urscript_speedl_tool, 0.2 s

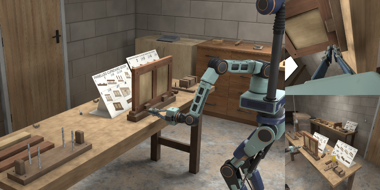R 60 832 2166, -82 2 57, 2 100 -1, 6. Base. Camera 905, 0 32 95, 100 0 0

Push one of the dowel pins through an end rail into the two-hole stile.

speedl(in_tool([-0.035, 0.006, 0.008, 0.07, -0.01, 0.01]), a=5)
rq_move(254)
set_base([0.000, 0.000, 0.00])
